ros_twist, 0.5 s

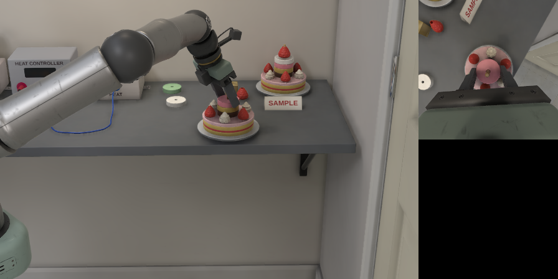R 739 -45 90, 40 -9 -91, -20 -98 0, 54. Camera -397 -1152 733, 63 65 -43, 72 -70 -1

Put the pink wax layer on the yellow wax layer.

twist: {linear: {x: 0.000, y: 0.000, z: 0.000}, angular: {x: 0.00, y: 0.00, z: 0.00}}
gripper: {position: 0.069}
